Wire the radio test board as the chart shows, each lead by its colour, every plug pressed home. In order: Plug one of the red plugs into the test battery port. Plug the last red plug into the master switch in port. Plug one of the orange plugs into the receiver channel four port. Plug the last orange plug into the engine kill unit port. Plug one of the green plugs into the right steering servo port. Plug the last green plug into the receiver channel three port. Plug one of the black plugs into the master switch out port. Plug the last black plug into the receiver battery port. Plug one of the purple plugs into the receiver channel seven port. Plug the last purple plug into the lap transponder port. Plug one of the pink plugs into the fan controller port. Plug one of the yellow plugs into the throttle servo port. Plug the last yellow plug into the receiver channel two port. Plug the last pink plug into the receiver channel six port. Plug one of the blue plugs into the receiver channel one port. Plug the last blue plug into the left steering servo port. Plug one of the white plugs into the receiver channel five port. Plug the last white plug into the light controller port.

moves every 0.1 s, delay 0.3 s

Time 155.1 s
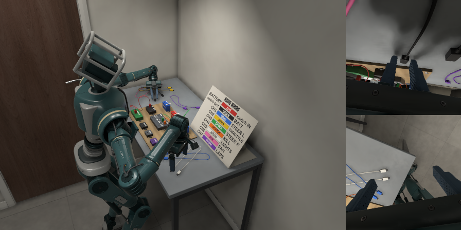C535 R507731484500600500453500412110e463705430 L463777696510573433599500515014e410728675

hold
hold
hold
L500493501
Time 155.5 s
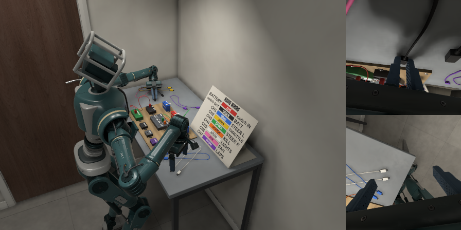C535 R507731484500600500453500412110e463705430 L463777696510573433599500515013e410728675

L499484501501502498500
L499473501503508490500
L499468499505515483500e476491509
L499467498507520477500e472488510
L499469495508522475500
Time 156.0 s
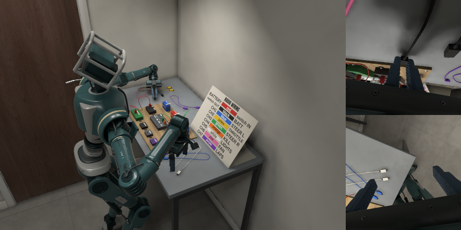C535 R507731484500600500453500412110e463705430 L463771696511574434599494509013e406727677

L499470493508523474500
L500471492508524475500
L500471490509525475500
L500473488509524476500
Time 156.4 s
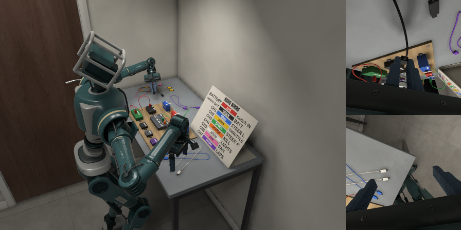C535 R507731484500600500453500412110e463705430 L462758694518577439589461476013e395723680

L499474485509524476500
L499475483508525477500
L499478480508525477500
L499481477509525476500
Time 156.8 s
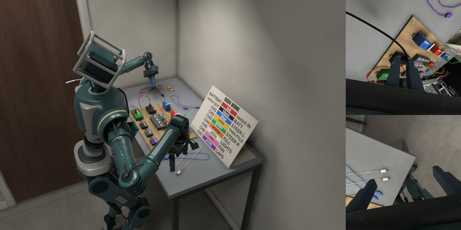C535 R507731484500600500453500412110e463705430 L462746689525578443555440442013e388721681

L499486474509526477500
L499490472509526477500
L499497471508526478500
L498503470508526477500
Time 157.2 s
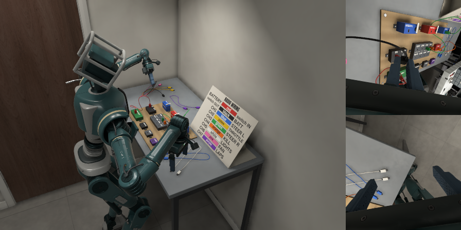C535 R507731484500600500453500412110e463705430 L462737679530577444507440420013e381720681

L498509471508526477500
L498513473508526477500
L499518475507527477500
L500523478507526477500
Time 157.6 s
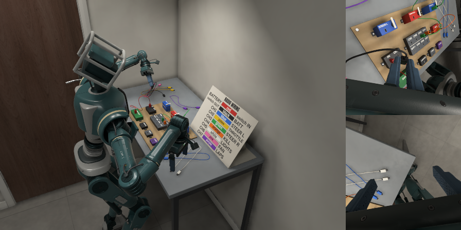C535 R507731484500600500453500412110e463705430 L462738668533575442463454419013e375722680

L501527482507525478500
L501530485506523480500
L501533488504516486500
L502535490502509492500
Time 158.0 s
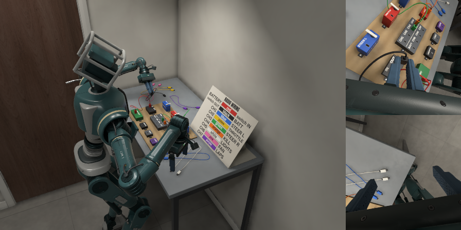C535 R507731484500600500453500412110e463705430 L462746658534570438424482438013e371727677

L502525494
L501514497
L500506499501500500500
L500502500
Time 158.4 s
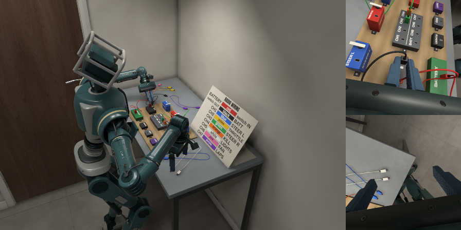C535 R507731484500600500453500412110e463705430 L462761653533568434411500455013e371733675

hold
hold
hold
hold
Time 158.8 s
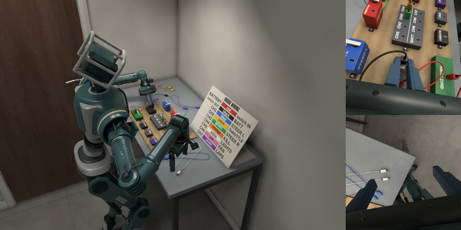C535 R507731484500600500453500412110e463705430 L462763653533568435411500455013e371734674

hold
hold
hold
hold
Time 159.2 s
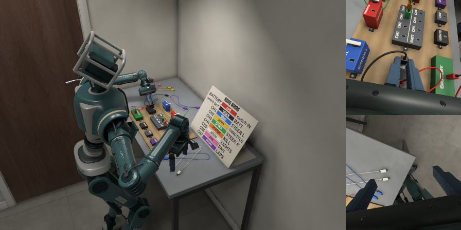C535 R507731484500600500453500412110e463705430 L462762653533568435411500455013e371734674

hold
hold
hold
hold
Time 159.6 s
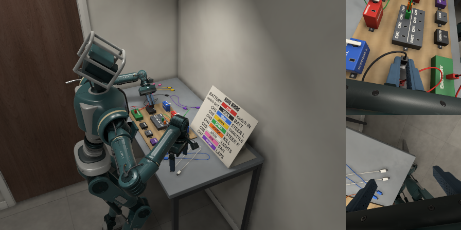C535 R507731484500600500453500412110e463705430 L462762653533568435411500455013e371734674

hold
hold
L498503501
L496507502499501500500
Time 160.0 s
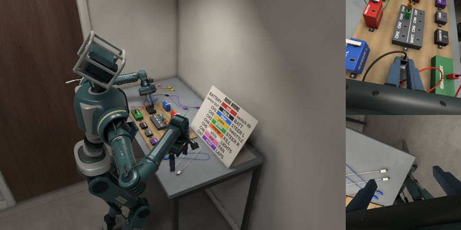C535 R507731484500600500453500412110e463705430 L462762653533568435411500455013e371734674

L496508502
L497508501
L499507500
L500506500
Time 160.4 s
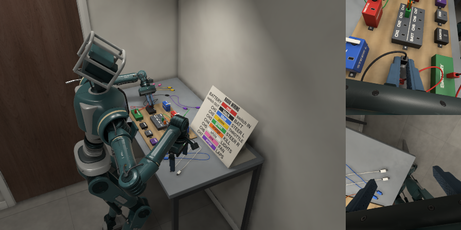C535 R507731484500600500453500412110e463705430 L461764653533567434410500455013e370734674

L501506500
L501506500
L500507500
L500508500
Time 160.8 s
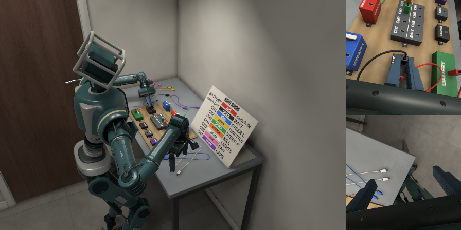C535 R507731484500600500453500412110e463705430 L461766653533567434410500455013e370734674

L500508500
L500509500
L500509500
L500508500
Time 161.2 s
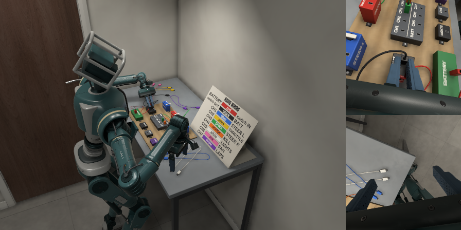C535 R507731484500600500453500412110e463705430 L461767653533567433410500455013e370735673

hold
L500507500
hold
hold
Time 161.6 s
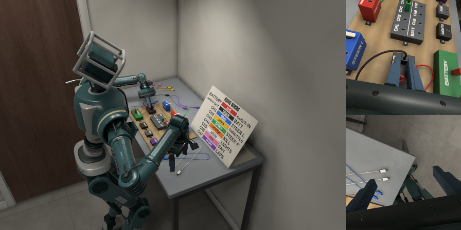C535 R507731484500600500453500412110e463705430 L461768653533567433410500456013e369735673

L500501500
L500500500
hold
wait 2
L500500500500501500512
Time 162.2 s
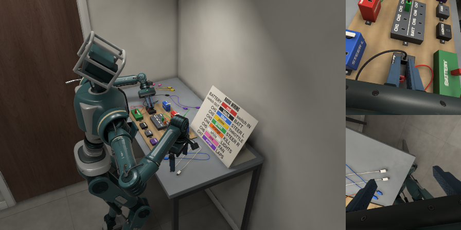C535 R507731484500600500453500412110e463705430 L461768653533568434411500455013e370735673

hold
L500500500500500500500
hold
L499499503
L496496509
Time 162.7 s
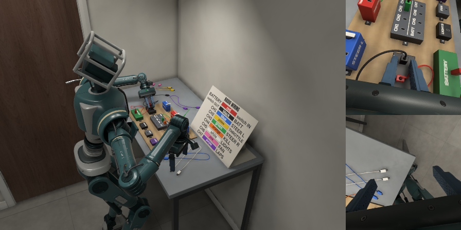C535 R507731484500600500453500412110e463705430 L461768653532568434410500456025e370735673

L492487517
L488475526500499501500
L491468527498493505500
L498468518496484513500
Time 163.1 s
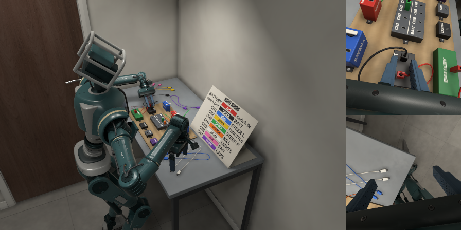C535 R507731484500600500453500412110e463705430 L458764658533568434410500456025e369733674

L504472511494477518500
L507478510492474520500
L508483513491472520500
L509487515491471519500
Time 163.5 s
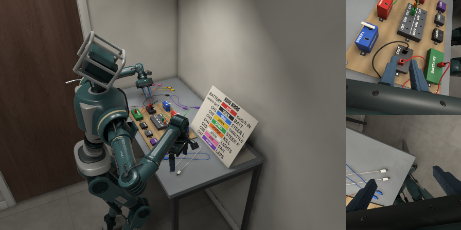C535 R507731484500600500453500412110e463705430 L457752666535570437423483439025e367724677

L509490516491472518500
L509492517491472518500
L509493518490471518500
L509495519490471517500
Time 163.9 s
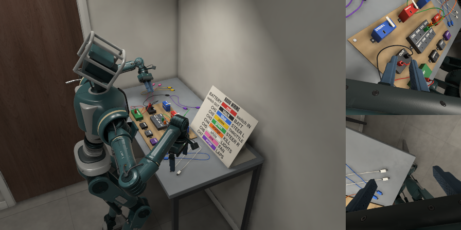C535 R507731484500600500453500412110e463705430 L461746673540572444467454417025e369721679

L509497519490471516500
L510498519489471516500
L510498519489470515500
L510499519488470515500
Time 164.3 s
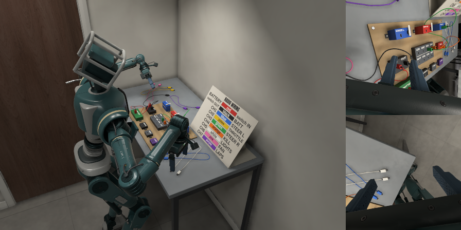C535 R507731484500600500453500412110e463705430 L465744681545575451516439422025e372720680

L509501519488471514500
L510502519488470513500
L510503519488470512500
L509504518487470512500
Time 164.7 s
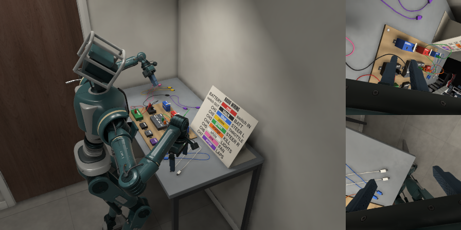C535 R507731484500600500453500412110e463705430 L469744689549576457558435451025e376720680

L509505518487470512500
L509507518487470511500
L509508518486470510500
L508510517486469510500
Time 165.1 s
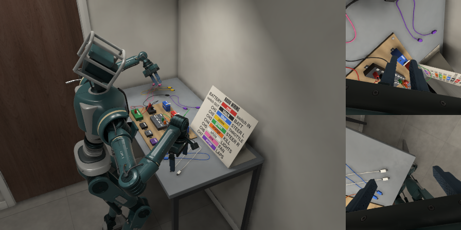C535 R507731484500600500453500412110e463705430 L473745696552577464580441489025e379720681

L508511516486469509500
L508512516485469508500
L507514515485470507500
L507515513485470507500
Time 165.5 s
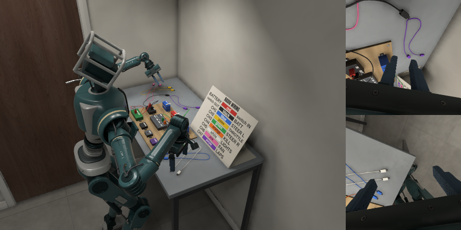C535 R507731484500600500453500412110e463705430 L476750704556578473580458544025e382721681

L507516512485469507500
L507517510484469506500
L506519508485471504500
L505520506486474503500
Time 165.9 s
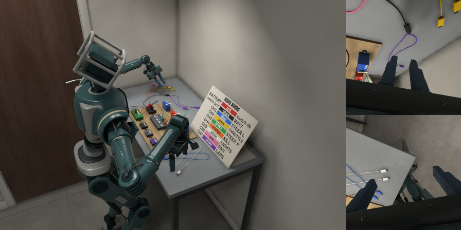C535 R507731484500600500453500412110e463705430 L479755709559579480558477578025e384722680

L504516504489480503500
L503512502493488502500
L502507500497494501500
hold
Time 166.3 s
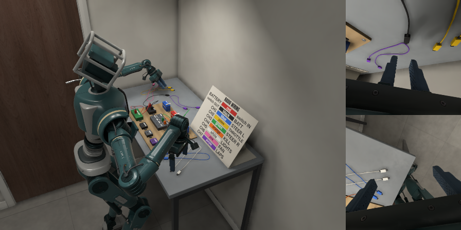C535 R507731484500600500453500412110e463705430 L481763712561578486525497597025e384725680

L500500500
hold
hold
L503506500
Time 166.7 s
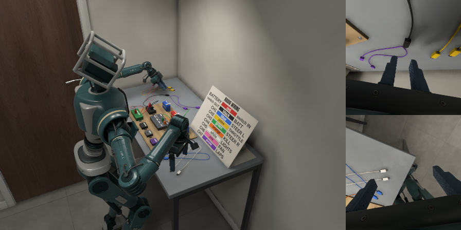C535 R507731484500600500453500412110e463705430 L482765712561578488520500598025e384725680

L506513500
L508521499500501500500
L506525500
L504522500
L501516500
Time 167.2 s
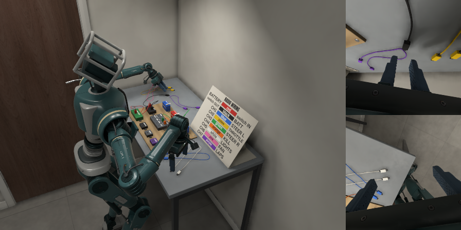C535 R507731484500600500453500412110e463705430 L484771712561578487521500598025e387728679

L500510500
L500505500
L500502500
hold
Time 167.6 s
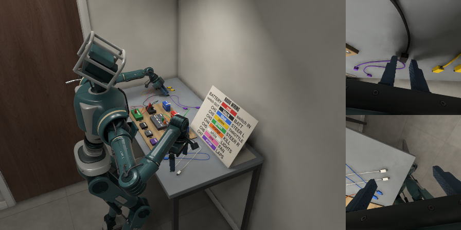C535 R507731484500600500453500412110e463705430 L485777712561578487521500598025e389730678

L500500500500500500475
hold
hold
hold
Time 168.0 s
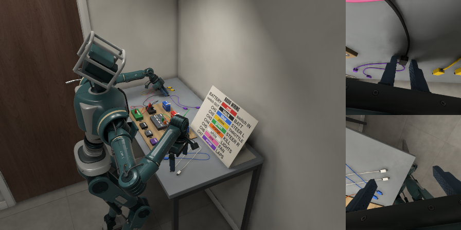C535 R507731484500600500453500412110e463705430 L485778712561578487521500598020e389731678

hold
hold
L499493500501501500500
L497485499502504499500
L495474497506511498500
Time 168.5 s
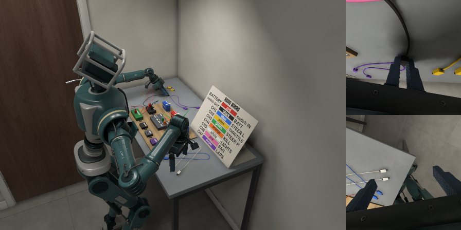C535 R507731484500600500453500412110e463705430 L485778712561578487521500598013e389731678

L495468493510519497500
L494466490513526496500
L495469488514530495500
L495471486515531494500
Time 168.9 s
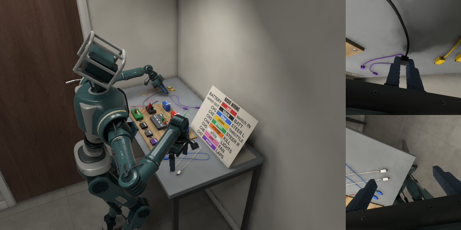C535 R507731484500600500453500412110e463705430 L483766710560578484540488591013e386727679

L495474483515531493500
L495476481515530492500
L495477480514530491500
L495478477514530490500
